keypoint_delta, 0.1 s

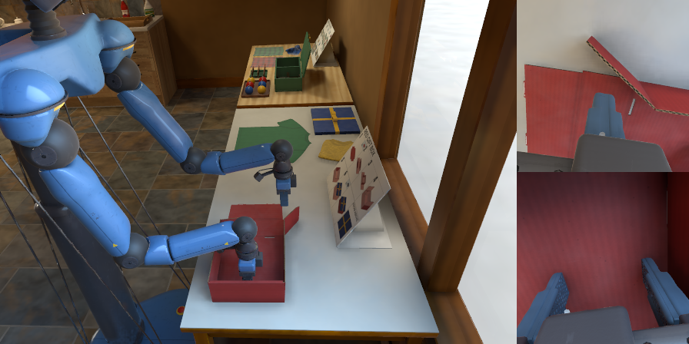R -85 960 787, 0 100 0, -5 0 -100, 80. L 43 859 1052, 2 100 0, -5 0 -100, 0. Base. Camera 974, -3 56 83, 100 6 0

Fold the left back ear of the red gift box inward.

R499510497498500504497500495 L536501491503501501503501501 B500500500
